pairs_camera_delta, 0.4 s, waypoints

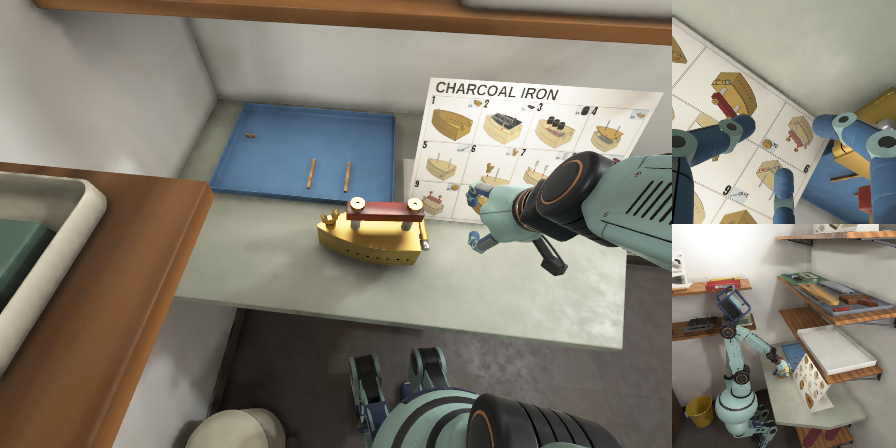R 274 -10 536, 7 6 100, -100 1 7, 54, tips 0 -35 147, 30 17 146, -31 17 146. Base. Head -7 59. Camera 597, 0 -52 -86

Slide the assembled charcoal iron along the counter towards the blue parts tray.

done
